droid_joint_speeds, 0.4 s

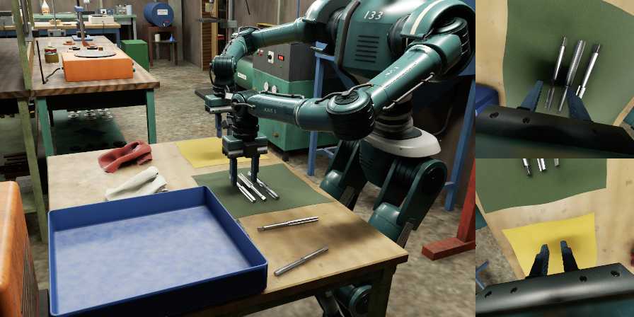R joints 67 56 -83 114 73 -84 -33, 398 -235 91, -1 0 -100, 100 1 -1, 24. L joints 65 13 -87 85 66 -85 -18, 434 -2 39, 0 0 -100, -100 1 0, 47. Torso joints 434. Base. Camera 873 958 518, -37 -85 -37, -92 40 2

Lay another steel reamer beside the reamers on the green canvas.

[0.00, 0.00, 0.00, 0.00, 0.00, 0.00, 0.00, 0.78, -0.03, 0.01, -0.01, 0.12, -0.04, -0.03, 0.13, 0.13, 0.000, 0.000, 0.000, 0.000]
